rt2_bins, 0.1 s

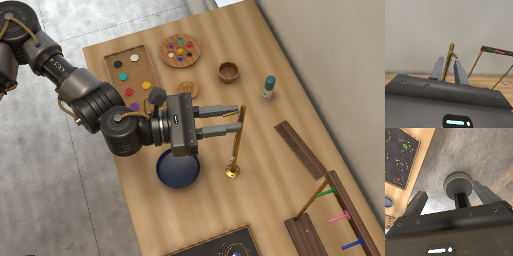R 495 65 1082, 0 0 -100, 0 -100 0, 110. L 475 654 1095, 85 53 0, 53 -85 0, 26. Camera 576 313 1777, -21 38 -90, 90 43 -3

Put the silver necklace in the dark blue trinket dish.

0 128 128 128 128 128 128 0 128 128 128 128 128 128 255
